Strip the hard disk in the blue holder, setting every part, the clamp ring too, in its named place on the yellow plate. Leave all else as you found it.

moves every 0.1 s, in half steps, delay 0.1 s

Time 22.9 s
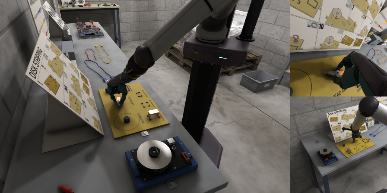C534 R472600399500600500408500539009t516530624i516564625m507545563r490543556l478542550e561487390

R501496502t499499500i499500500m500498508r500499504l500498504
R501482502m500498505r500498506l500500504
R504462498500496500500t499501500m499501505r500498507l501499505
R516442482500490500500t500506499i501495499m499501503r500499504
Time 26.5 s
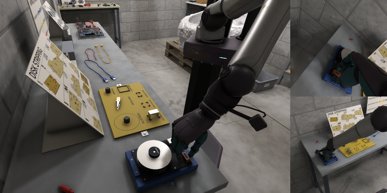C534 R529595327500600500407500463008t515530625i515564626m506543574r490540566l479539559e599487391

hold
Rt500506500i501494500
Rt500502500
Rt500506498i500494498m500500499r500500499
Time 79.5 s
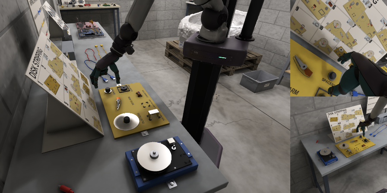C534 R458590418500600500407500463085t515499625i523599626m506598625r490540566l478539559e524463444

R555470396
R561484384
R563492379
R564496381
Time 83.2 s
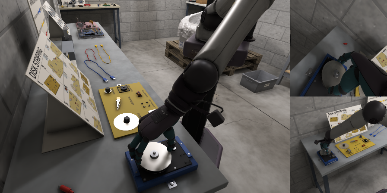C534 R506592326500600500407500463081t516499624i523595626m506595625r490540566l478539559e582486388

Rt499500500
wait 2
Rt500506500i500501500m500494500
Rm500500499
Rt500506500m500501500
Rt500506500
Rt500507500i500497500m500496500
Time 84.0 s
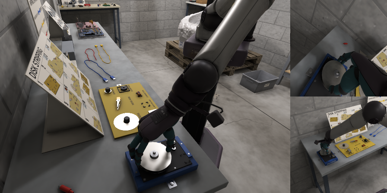C534 R506592326500600500407500463078t515503624i524596625m506596625r490540566l478539559e582486388

Rt500508501i500496501m500494500r500500499l501500499
Rt500509501i500495501m500493500r500500498l501501498
R499502503t500510500r500500497
Rt501511500i500496500m500495500l500500498
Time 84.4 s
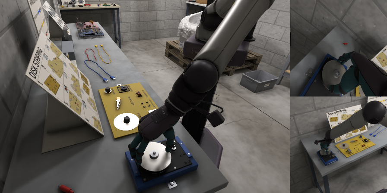C534 R506592326500600500407500463075t515504624i524594626m506593625r490540564l479540558e582486388

Rt501513500i500496500m500494500r500501498l500500498
Rt501514500i500496500r500501498l500500498
hold
Rt501516500i500496501m500492500r499501498l500501498
Rt501517500
Rt501519500i499495501m500491500r500501498
Rt501520499m500490499l500500499
R499498503
R497492503t501522498i500494500m500489499r500500499l500500499
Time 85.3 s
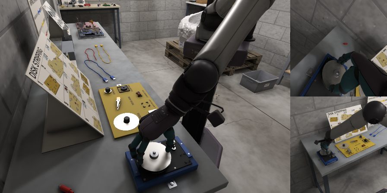C534 R506592326500600500407500463072t515505625i523590627m506593625r490542559l478541554e582486388

R497482503t501523498m500488499r500500498
R497472503t501524498i500493500m500487499l500501499
R492464512t501526498
R484462529t501527497i499492500m500486499r499501499l500501499
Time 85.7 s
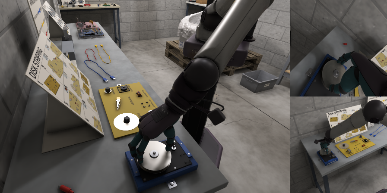C534 R506590326500600500407500463072t515505625i523590626m506594625r490542558l478541553e582485389

R474468550
R464478572
R454488591
R447494604
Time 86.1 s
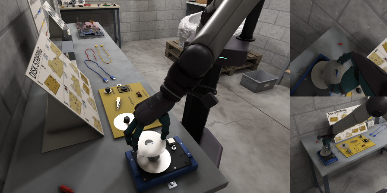C534 R503585332500600500407500463072t515506625i523592626m506595626r490543557l478542552e580479393

R443500611
R442506614
R445514611
R447522604
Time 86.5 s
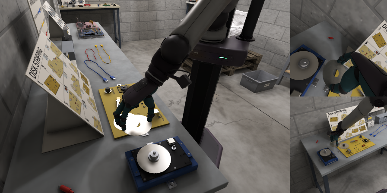C534 R493584352500600500407500463072t515506625i523592626m506595626r489543557l478542552e571471399

R455532589
R465540570
R477544547
R488542527
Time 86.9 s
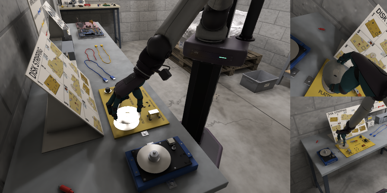C534 R484589367500600500407500463072t515506625i523592626m506595626r489543557l478542552e559469403

R495530513
R499516507
hold
R501500502
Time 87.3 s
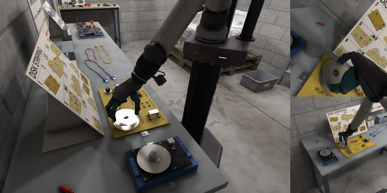C534 R483596371500600500407500463072t515506625i523592626m506595626r489543557l478542552e555472402

hold
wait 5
R503498501
R507500501
R508502503
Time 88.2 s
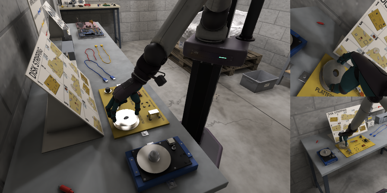C534 R483596371500600500407500463072t515506625i523592626m506595626r489543557l478542552e555472402

R506506504
R502508504
R501508502
R501508502
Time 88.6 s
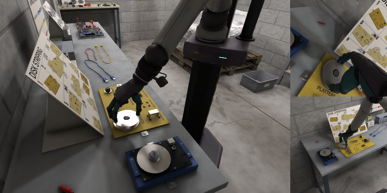C534 R484597371500600500407500463072t515506625i523592626m506595626r489543557l478542552e556473401

R501510502
R499512503
R499514503
R499512503
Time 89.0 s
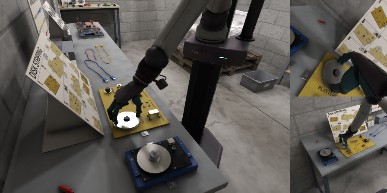C534 R484599371500600500407500463072t515506625i523592626m506595626r489543557l478542552e555474400

R501508502
R501506502
hold
hold
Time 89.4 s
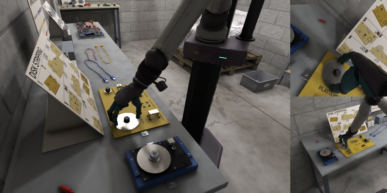C534 R484600371500600500407500463072t515506625i523592626m505595626r489543557l478542552e555475399

R501498502
hold
hold
hold
hold
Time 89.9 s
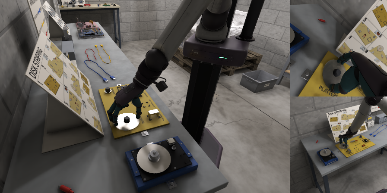C534 R484600371500600500407500463072t515507625i523592626m505595626r489543557l478542552e555475399

hold
Rt501522498i499491501r500500499l500500499
Rt501515500i498497501m500473493
Rt500501502i497505501m499456477r500500502l501499501
Rt500489500i495512498m500450458r500499504l501498503
Rt500489499i496515497m504454452r500499506l501498505
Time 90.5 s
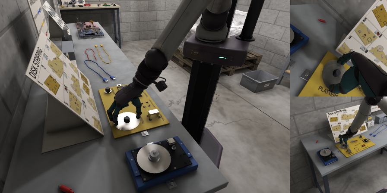C534 R483600371500600499407499463071t516503625i521590627m502590624r490543556l478542551e555475399

Ri495508497r500499504l501498506
Rt500490498l501499505
Rm500500496r500500502
Rm500500498r500500502
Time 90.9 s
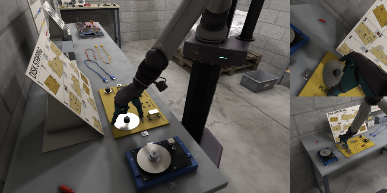C534 R484600371500600500407500463065t516493624i516603625m506544577r490541562l479539557e555475399

R499498503r500500502l500500501
R501486502
R502470499t500508501i500496501r500499502
R510452483t500516501i500488501
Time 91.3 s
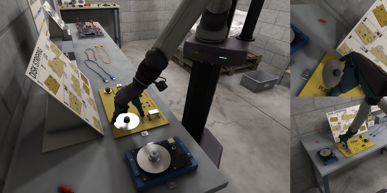C534 R484600371500600500407500463071t515488623i515603624m506544574r490541565l479539560e555475399

R519444463t500515498i500489500
R534450433t500512493i500492498
R545464411t500512486i500491488
R553480395t500510485i500488482
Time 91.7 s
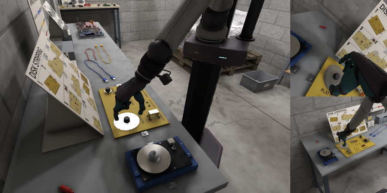C534 R487591365500600500407500463046t516506621i515590625m506544574r490540566l478539560e562471401

R555492389t500504491i501490485
R555496389t500504495i500498493
R556500391t500500501i500501500
R551502400t501506499i501495499m500500498r500500499l500500499
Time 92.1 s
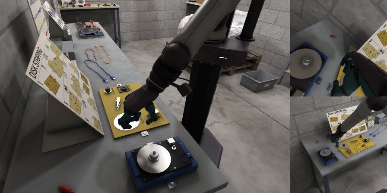C534 R496589346500600500407500463030t516516608i516577608m506544574r490540566l479539560e574476395

R545506413t500502499i500498500m500499500r501500500l501500500
R533512436t501508497i501494498m500500499r500500499l501500499
R522516456t500499499i500501500m500500501r500500501l501500500
R512512477t500498500
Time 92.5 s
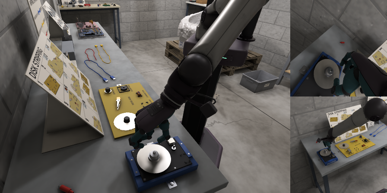C534 R504590330500600500407500463023t516520606i516574607m506543574r490540566l479539559e582484389

R505506491l500500501
hold
R499500503
hold
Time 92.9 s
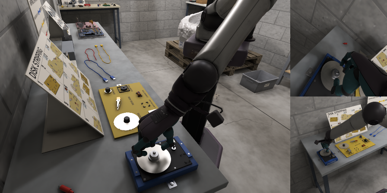C534 R506592326500600500407500463026t516519606i516575607m506544574r490540566l479539560e583487388

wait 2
R499506503
R499516503
R499524503
R499528503
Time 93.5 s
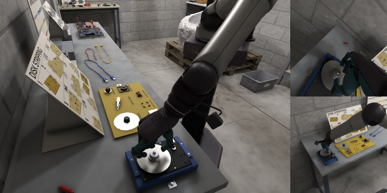C534 R506594326500600500407500463026t516519606i516575607m506544574r490540566l479539560e583488387

R499524503
R499520503
hold
hold
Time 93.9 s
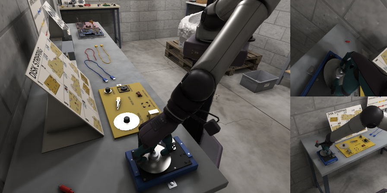C534 R506598326500600500407500463026t516519606i516575607m506543574r490540566l479539560e582491386

hold
Rt500505500i500495500
hold
hold
Ri500496501
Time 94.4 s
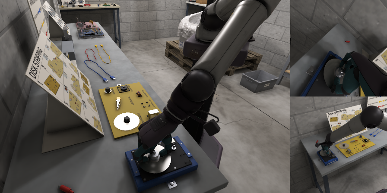C534 R506598326500600500407500463020t516522606i517571607m506543574r490540566l479539560e582491386

Ri500496501
Rt500496500i501495500
Rt500498500i500499500
Rt500503499i500499499m500500499r500500499l500500499
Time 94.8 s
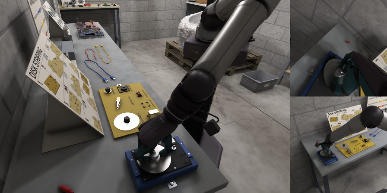C534 R506598326500600500407500463019t516521606i517567607m506543574r490540566l479539560e582491386

Rt500506499i500498499m500500497r500500497l500500497
Rt501505499l501500497
Ri501496499m500500497r500500497
Rm500500497r500500497l501501497
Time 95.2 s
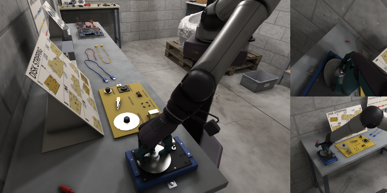C534 R506598326500600500407500463016t517524606i517567607m506544571r490540564l479539557e582491386

Rm500500497r500500497
Ri500496499m500500497r500500497l500500498
Rm500500497r500500497l500500498
hold
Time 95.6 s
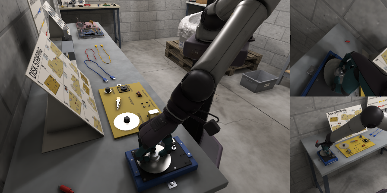C534 R506598326500600500407500463016t517525606i518567607m506544568r490540561l479540555e582491386

R499498503m500501498r500501498l500501499
R499490503
R499482503
R499474503t499501499i500497499r499501500l500501500
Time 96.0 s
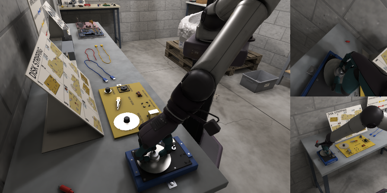C534 R506598326500600500407500463016t517525606i517567607m506545565r490541558l479540553e582491386

R500468504t499500499m500499501r499501501
R498466505m500499502l500500501
R493466518r500500502
R481468537m500500502l501499501
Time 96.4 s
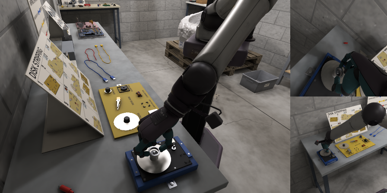C534 R506592327500600500407500463016t517524606i517567607m506544566r490542559l478541553e583488387

R467474564
R456482586
R447490604
R442496614
